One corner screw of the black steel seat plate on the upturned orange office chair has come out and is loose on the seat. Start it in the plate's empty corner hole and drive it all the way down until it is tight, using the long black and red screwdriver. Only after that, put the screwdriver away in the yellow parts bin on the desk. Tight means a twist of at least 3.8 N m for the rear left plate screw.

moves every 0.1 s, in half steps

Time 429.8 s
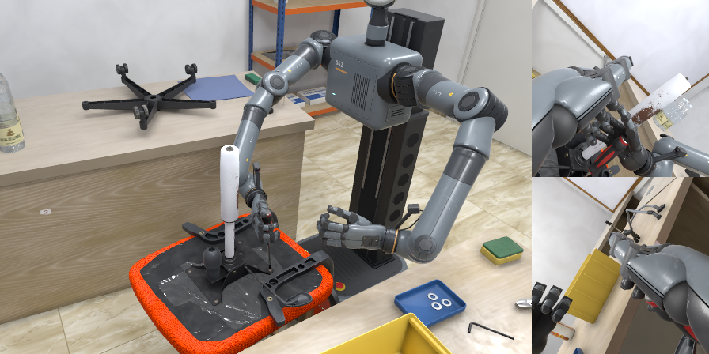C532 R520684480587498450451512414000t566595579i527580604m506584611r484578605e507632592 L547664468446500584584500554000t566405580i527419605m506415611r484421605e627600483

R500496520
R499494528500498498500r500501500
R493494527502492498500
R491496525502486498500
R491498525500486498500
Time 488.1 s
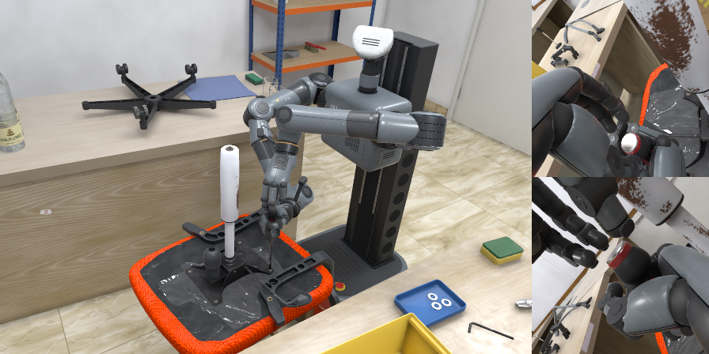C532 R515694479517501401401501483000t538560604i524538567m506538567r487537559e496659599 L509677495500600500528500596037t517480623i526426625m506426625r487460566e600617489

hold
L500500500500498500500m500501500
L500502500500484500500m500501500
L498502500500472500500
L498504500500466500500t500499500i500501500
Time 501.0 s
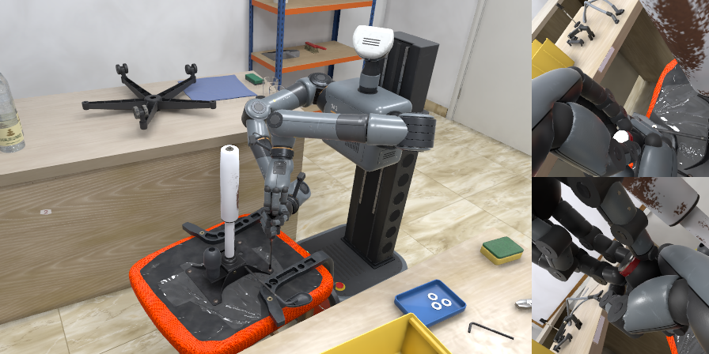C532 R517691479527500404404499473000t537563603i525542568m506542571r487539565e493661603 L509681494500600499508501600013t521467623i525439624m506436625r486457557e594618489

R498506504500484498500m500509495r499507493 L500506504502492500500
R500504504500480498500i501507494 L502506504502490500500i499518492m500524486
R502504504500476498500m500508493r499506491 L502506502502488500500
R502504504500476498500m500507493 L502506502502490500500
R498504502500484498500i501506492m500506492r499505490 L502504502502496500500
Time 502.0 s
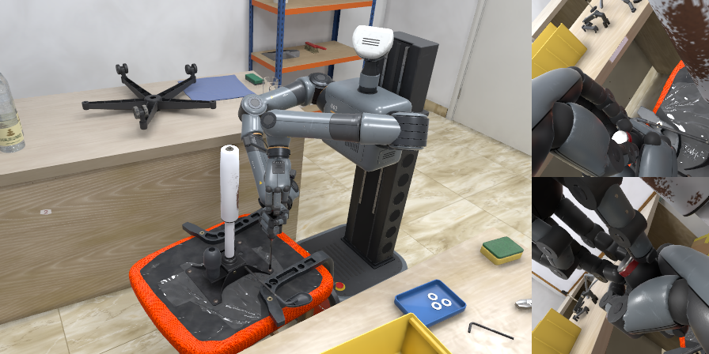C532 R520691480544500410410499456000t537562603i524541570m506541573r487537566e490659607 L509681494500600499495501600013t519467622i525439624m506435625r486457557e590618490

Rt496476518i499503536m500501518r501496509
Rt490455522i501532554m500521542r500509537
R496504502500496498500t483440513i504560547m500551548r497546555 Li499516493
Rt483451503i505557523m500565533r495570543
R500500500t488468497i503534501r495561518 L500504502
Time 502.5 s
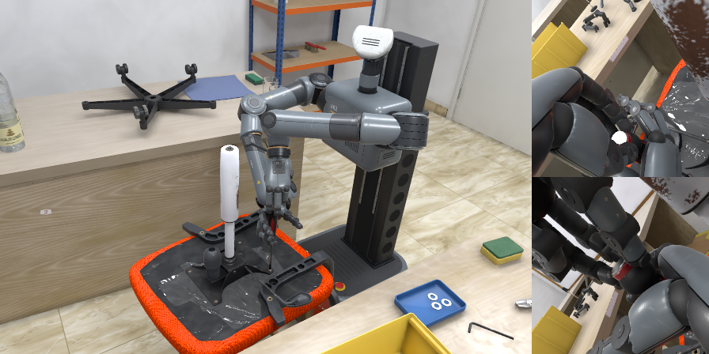C532 R519692481546500411411500454082t521497625i528596626m506594626r484587623e490659608 L509681495501600499495501600013t518467622i525440623m506435625r486457557e590618490

Rt494485497i501512498m500520501r497532500
Rt498494498i501508498m500506499r499511498
hold
hold
hold
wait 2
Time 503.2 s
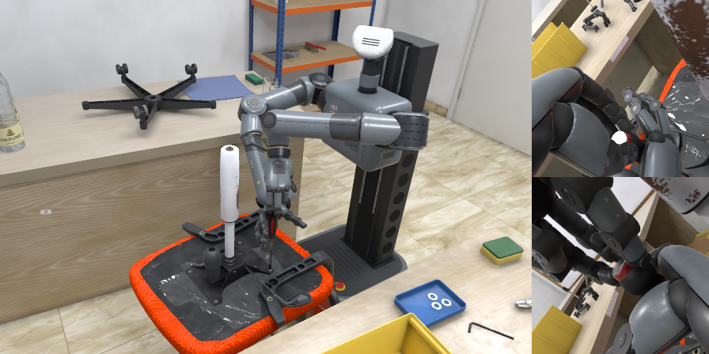C532 R519692481547500412412500453096t517487622i529605624m506607625r482607621e490659608 L509681495501600499495501600013t518467622i525440623m506435625r486457557e590618490

R498502514500502500500t500505502i500497501m500496500r500495500
R495506530500506500500t500512503m500499500r501493500
R484508547500514500500t500501501i500498501m500499500r500499500
R477506558500522500500t500503501i500496500m500496500r500497500
R475502572500528500500t500501500r500496500
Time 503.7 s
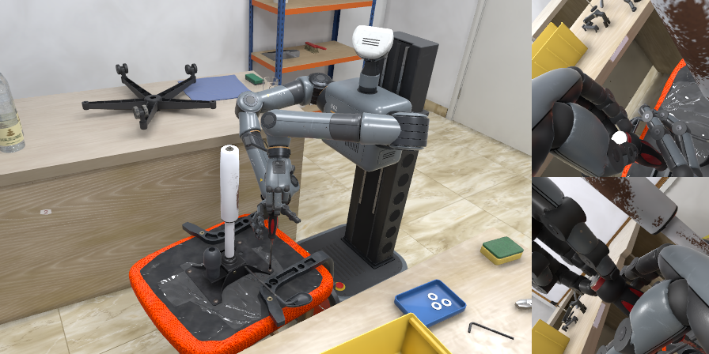C532 R516693490538500407407500462093t517493624i528600625m506604625r482603621e486659613 L509681495501600499495501600013t518467622i525440623m506435625r486457557e590618490

R478498586500532500500t500503500i500496500m500496500r500496500
R485492595500532500500t500503500m500495500r500496500
R489486595500528500500t500508502i500495501m500497500r500498500
R488482585498518500500t500519502i499489501m500494500
R485482575498508500500t500501500i500501500m500499500e485482557
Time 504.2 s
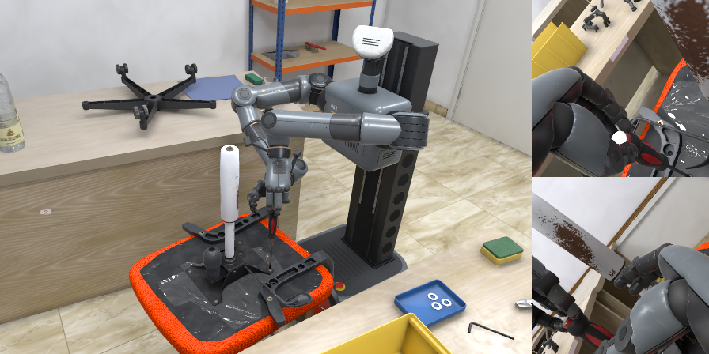C532 R510689516513500401401500487070t517507626i527590626m506596625r483597621e481658628 L509681495501600499495501600013t518467622i525440623m506435625r486457557e590618490

R482482570t500507500i500498500m500497500e487472563
R482480568500502500500t500488498i501506499m500501500
R482480568500504500500t500498500i500499500m500499500 Li499516494m500526485
R482482564t500492498i500504499m500502500
R489488541m500501500
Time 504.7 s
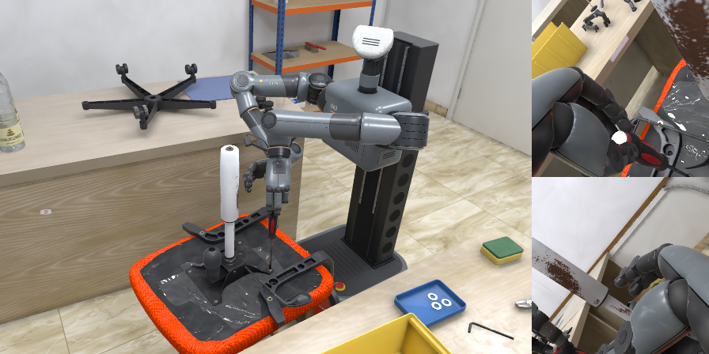C532 R505684532510500401401500490078t517501625i528594625m506595625r483597621e479651645 L509681495501600499495501600013t518467622i525440624m506435625r486457557e590618490

hold
hold
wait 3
R498502500
hold
R498502500
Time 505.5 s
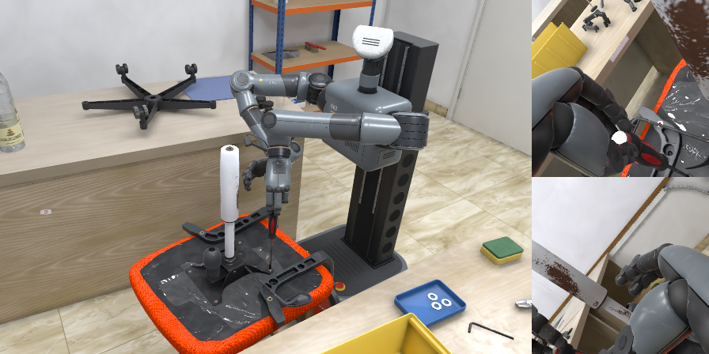C532 R505684534511500401401500489083t517497623i528596625m506596625r483597621e479651647 L509681495500600499495501600013t518467622i525440624m506435625r486457557e590618490

hold
hold
L503506488508500501500
L505506476514496502500t497475490i499512496m500520490
L504506480t497491497i500504499m500507497
Lt501500500i500499500m500499500
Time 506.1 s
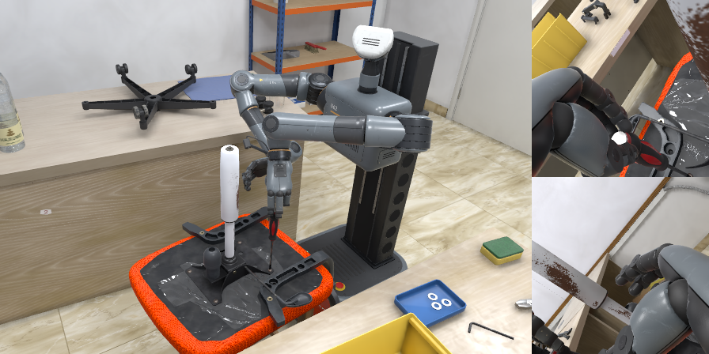C532 R505684534511500401401500489083t517497623i528596625m506596625r483597621e479651647 L510681491500600504492496600013t518468623i525440624m506436625r486457557e592619489

Lt500501500i500498500m500498500
Lt500501500i500498500m500497500
L500504498502502500500t499502500i500498500m500497500
Lt499506500i501494500m500495500r500501501
Lt498509500i501492500m500494499r500501505
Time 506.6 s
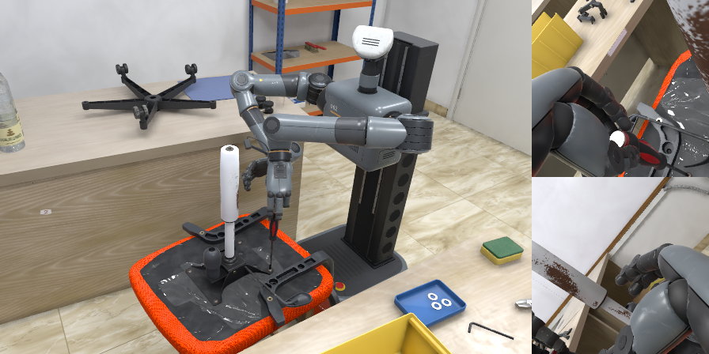C532 R505684534511500401401500489083t517497623i528596625m506596625r483597621e479651647 L510682491500600505493495600019t519470623i525437624m506432625r486457557e593619489

Lm500496500r500503507
Lt499503501i500497501m500499500r500502507
L502502500i500499501m500501500r500501505
L500514500r500500503
L500528502m500501500
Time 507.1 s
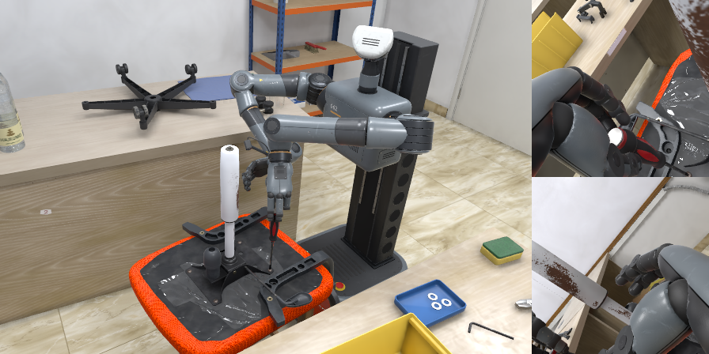C532 R505684534511500401401500489083t517497623i528596625m506596625r483597621e479651647 L510683491500600505493495600032t517478624i526429625m506428625r487460566e593620489

L500534502r500500501
L500530502
L500518500
hold
hold
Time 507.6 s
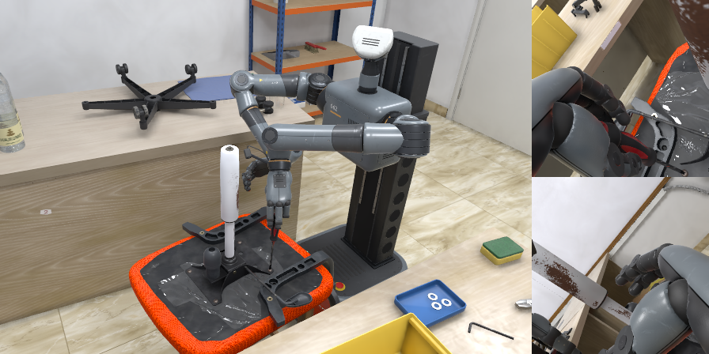C532 R505684534511500401401500489083t517497623i528596625m506596625r483597621e479651647 L510689492500600505493495600032t517478624i526429625m506428625r487460567e592622488

hold
hold
hold
L502498502
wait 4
L506500499502500504500t500498500i500501500m500502500
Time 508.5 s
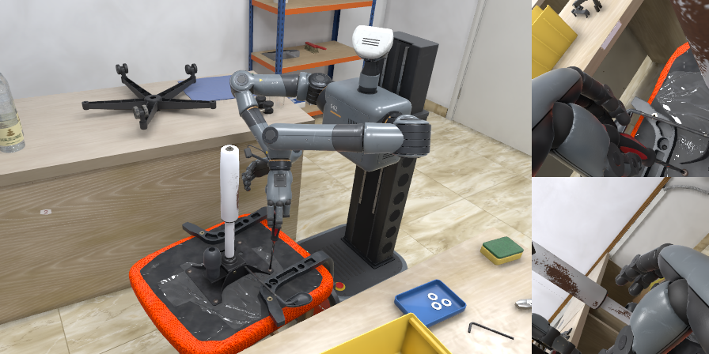C532 R505684534511500401401500489083t517497623i528596625m506596625r483597621e479651647 L510689492500600505493495600032t517478624i526429625m506428625r487460567e592621488

L512500497501500506500t500496500i500504500m500503500
L510500497t500494500i499506500m500505500
Li499506500m500505500
Lt499495500i499506500m500505500
L500500502t499495500i499506500m500505500
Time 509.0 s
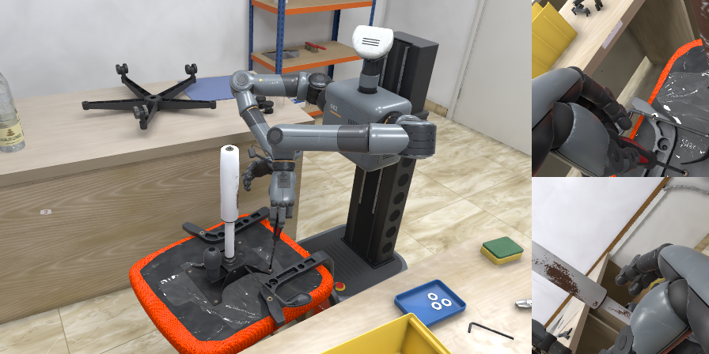C532 R504684534511500401401500489083t517497623i528596625m506596625r483597621e479651647 L512689491497600506493494600019t517472624i525436625m506434625r487460567e595622487

Lt500498500i499506500m500501500
Lt500500499i499506499
Li499507499m500500499
Li499506500
hold
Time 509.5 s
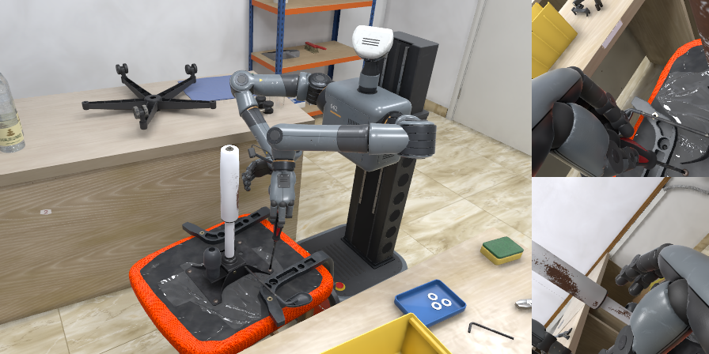C532 R505684534511500401401500489083t517497623i528596625m506596625r483597621e479651647 L512689492497600506494494600015t517471623i524446625m506434625r487460566e595622487

Lt500493499i500502499m500504499
Lt502479494i499508496m500511496r500500498
Lt504467486i499514492m500517492r500500497
Lt504466484i499514493m500519491
Lt503473489i499507497m500519492r500500497
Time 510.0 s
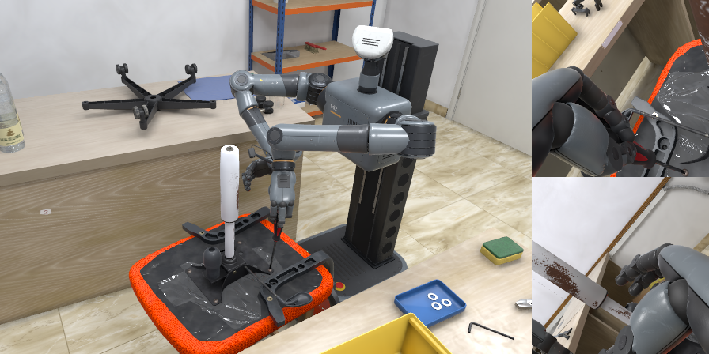C532 R505684534511500401401500489083t517497623i528596625m506596625r483597621e479651647 L512689492497600506494494600004t517465622i523454621m506434625r487460564e595622487

Lt502478491m500518493r500500497
Lt502479492
Lt502478492i500506498m500519493r500500497
hold
L498500500
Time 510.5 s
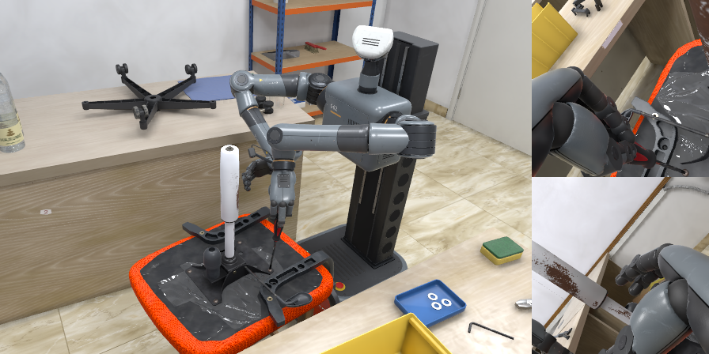C532 R505684534511500401401500489083t517497623i528596625m506596625r483597621e479651647 L512689492497600506494494600004t517466623i523455622m506434625r487460560e595621487

L488502499500500496500t502476491i499506497m500519492r500499498e481494508
L478502499499500490500
R498500500 L472502501500500486500t503473489i499508496m500521491r500499498
L472502501500500486500t502481493i500505498m500515494
L484502502t500494498i500502499m500505498r500500501
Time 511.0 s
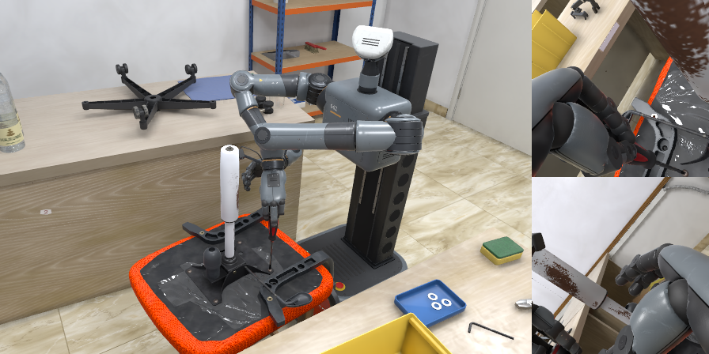C532 R504684534510500401401500490083t517497623i528596625m506596625r483597621e479651647 L506689492506600506493495600004t517466623i523455622m506435625r487459557e586621490

L496502502500500498500t500501500i500499500m500499500
Lt500501500i500498500m500499500
Lt500501500i500497500m500498500
Lt500502500i500497500m500498500
Lt500506500i501491501m500495500r500501501
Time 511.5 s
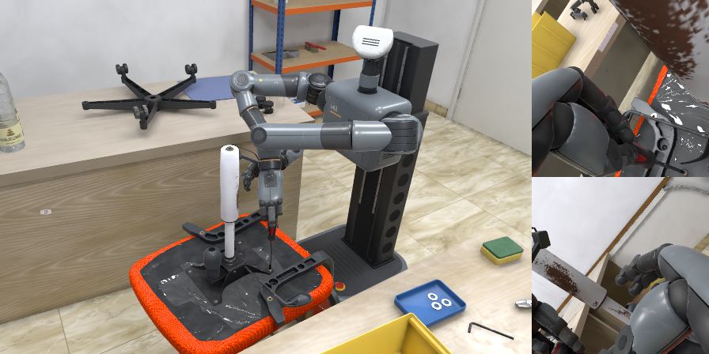C532 R504684534511500401401500489083t517497623i528596625m506596625r483597621e479651647 L506689492507600506493495600009t517468623i524453622m506431626r487459559e585621491

Lt500510500i502481502m500491499r500501504
L500498500t500508500i502480502m500494499r500501506
Lt500504500i501485502m500498499r500500506
Lm500502500
Lr500500503
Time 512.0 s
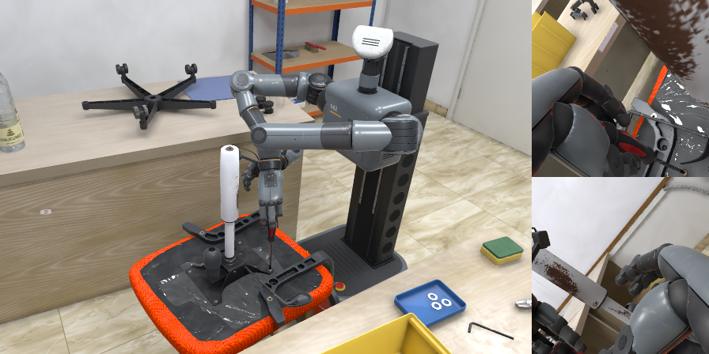C532 R504684534511500401401500489083t517497623i528596625m506596625r483597621e479651647 L506689492507600506493495600032t517477623i526431624m506425625r487460565e585621491

L500500500500502500500i500499500m500502500
L506500501500506504500r500500501
L512500501499508506500
L516500502501510508500
L516500502501510508500m500501499
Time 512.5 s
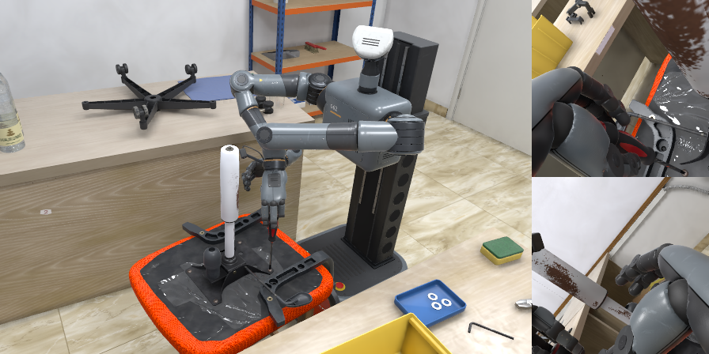C532 R504684534511500401401500489083t517497623i528596625m506596625r483597621e479651647 L508689492504600505499495600032t517477623i526430624m506426625r487460567e589621489

L510500501
Lm500501500
L500498500500502500500
hold
L500500500500500500500
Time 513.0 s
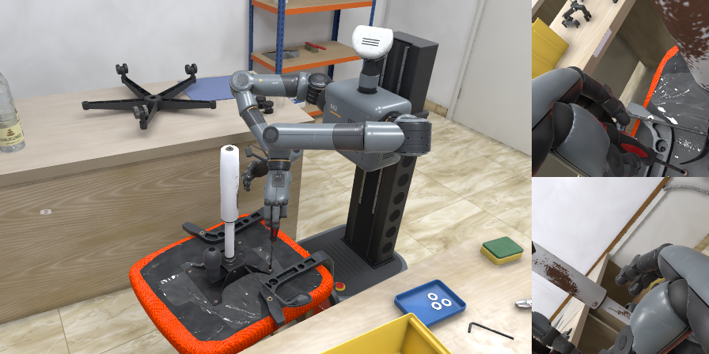C532 R504684534511500401401500489083t517497623i528596625m506596625r483597621e479651647 L509689492502600505502495600031t517477623i526430624m506427625r487460567e592621488

L500500502500502500500
L495500505496514502500
L491500509494528503500
L491500511494534503500
L493500511496534502500
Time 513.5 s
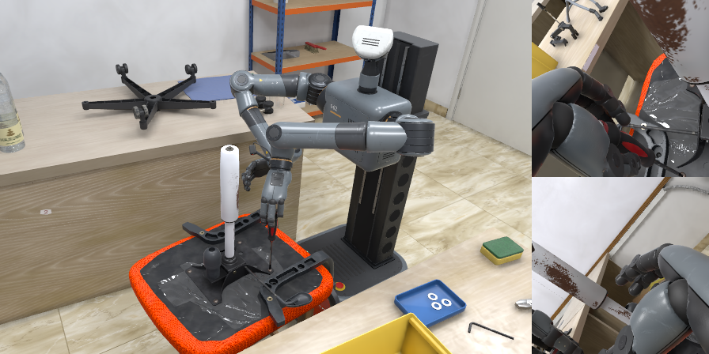C532 R504684534511500401401500489083t517497623i528596625m506596625r483597621e479651647 L507689494500600501520499598031t517477623i526430624m506428625r487460567e594621488

L495500509496536502500m500501500
L497500510498534500500m500502500
L499500508500520500500
hold
hold
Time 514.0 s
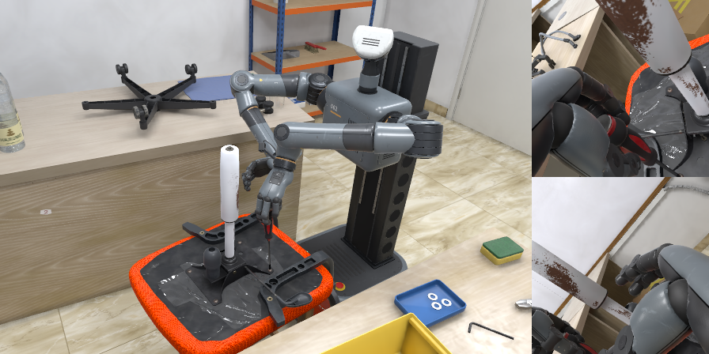C532 R505684534511500401401500489083t517497623i528596625m506596625r483597621e479651647 L507689496500600500541500591031t517477623i526430624m506429625r487460567e599621487

hold
L498500496501500492500t500498500i500501500m500501500
L496500496500500486500t501491499i500504500m500504499r500500498
L496500498499500490500t500496500m500505500r500500499
L498500500500500496500t500497500i500504500r500500501
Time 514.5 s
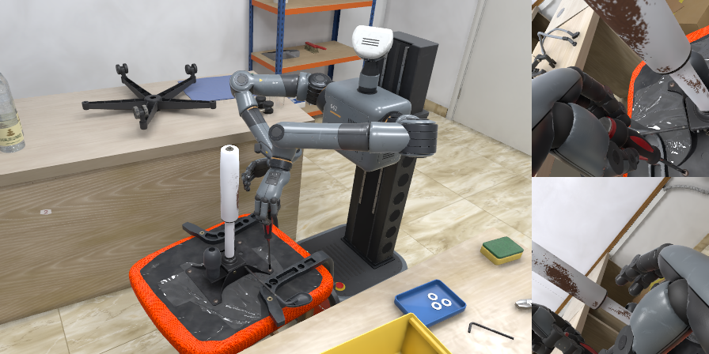C532 R504684534511500401401500489083t517497623i528596625m506596625r483597621e479651647 L506689495507600500541498591023t517472623i525432625m506433624r487460566e596621488

Lt500503501i500499500m500504501r500500501
Li500499500m500505500
L500500500t500494499i500503499m500503499
Lt501481495i499510498m500506497r500500497
hold
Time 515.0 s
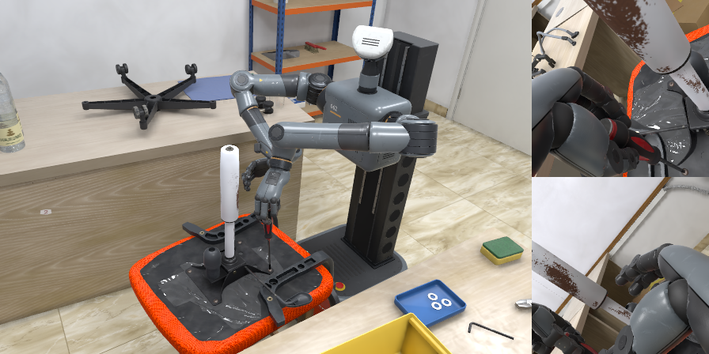C532 R504684534511500401401500489083t517497623i528596625m506596625r483597621e479651647 L506689495507600500541497591019t517471623i525434624m506436624r487460565e596621488

Lt501483495m500507497r500500497
Lt502481493i499510497m500509496r500500497
Lt503478492i499512496m500510495r500500497
Lr500500497
Lr500500497
hold
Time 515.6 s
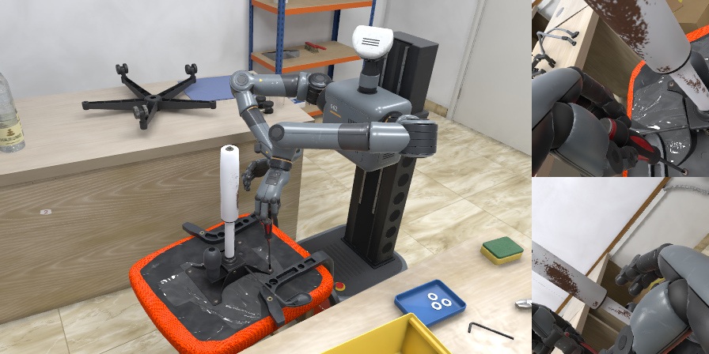C532 R504684534511500401401500489083t517497623i528596625m506596625r483597621e479651647 L506689495507600500541497591018t517470623i525435624m506436624r487460560e596621488

L500496500r500499497
L500490500
L500484500
L500482502r500499499
hold
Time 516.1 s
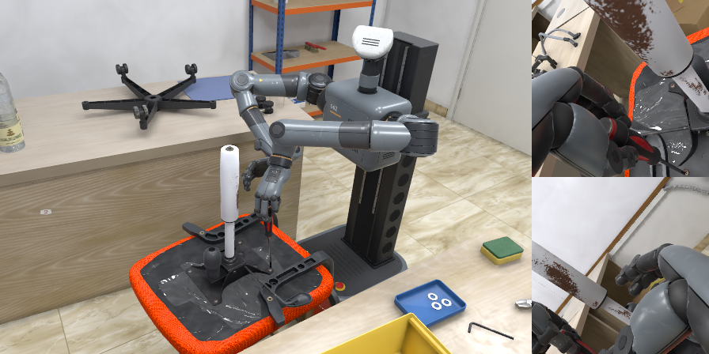C532 R504684534511500401401500489083t517497623i528596625m506596625r483597621e479651647 L506687495507600500541497591018t517470623i525435624m506436624r487459557e596620488

L500494500t503475491i499513496m500512495r500498499
Lt503472489i499515495m500514494
Lt504469486i499517494m500515493
L500496500
L507480495t504469487
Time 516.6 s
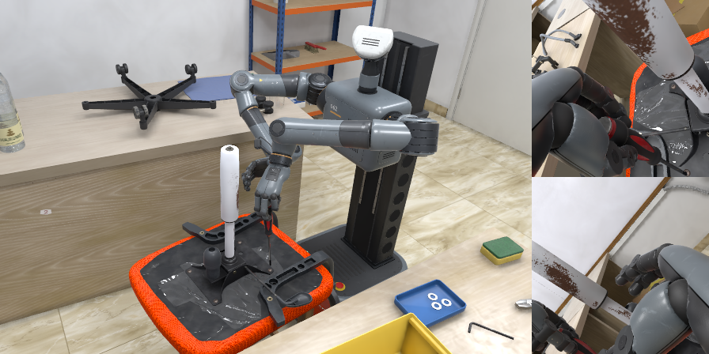C532 R504684534511500401401500489083t517497623i528596625m506596625r483597621e479651647 L506685495507600500541497591017t517469623i525435624m506436624r486457556e596620488

L513460489498496502500t504470487m500516493
L522446482496492504500
L529442479493488505500
L536436472491484507500
L542432465487478509500e545478507
